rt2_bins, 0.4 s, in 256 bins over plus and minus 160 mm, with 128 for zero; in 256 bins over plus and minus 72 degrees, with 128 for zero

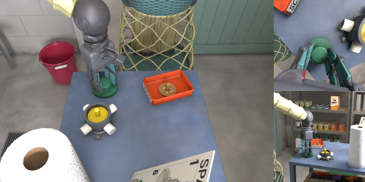R 608 -236 37, 0 0 -100, 65 -76 0, 43. Camera 1082 -141 555, -64 1 -77, 3 100 0

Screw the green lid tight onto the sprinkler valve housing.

0 128 128 135 128 128 136 180
